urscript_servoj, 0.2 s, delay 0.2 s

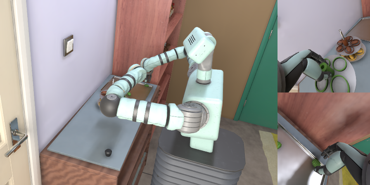R joints 43 93 -58 105 89 -103 160, 404 -549 52, 0 0 -100, -8 -100 0, 35, tips 13 15 105, 17 64 105, 3 63 105. L joints 93 34 -68 115 89 -108 129, 449 -51 198, -2 -12 -99, -99 13 0, 18, tips 13 -22 105, 18 -52 106, 4 -54 105. Torso joints 223. Base. Camera 94 1142 948, 18 -85 -50, -95 -27 12
servoj([0.7501, 1.6256, -1.0054, 1.8272, 1.5525, -1.7930, 2.7851]) # right
rq_move(143) # right
set_thumb([0.013, 0.015, 0.105]) # right
set_index([0.017, 0.064, 0.105]) # right
set_middle([0.003, 0.063, 0.105]) # right
servoj([1.6281, 0.5863, -1.1862, 2.0019, 1.5449, -1.8868, 2.2455]) # left
rq_move(197) # left
set_thumb([0.013, -0.022, 0.105]) # left
set_index([0.018, -0.052, 0.106]) # left
set_middle([0.004, -0.054, 0.105]) # left
set_torso([0.223])
set_base([0.000, 0.000, 0.0000])

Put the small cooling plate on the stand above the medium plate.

servoj([0.7500, 1.6266, -1.0053, 1.8289, 1.5529, -1.7928, 2.7859]) # right
rq_move(142) # right
servoj([1.7439, 0.4087, -1.0947, 1.6501, 1.5840, -1.8032, 1.9246]) # left
rq_move(244) # left
set_thumb([0.015, -0.039, 0.100]) # left
set_index([0.017, -0.041, 0.102]) # left
set_middle([0.004, -0.048, 0.103]) # left
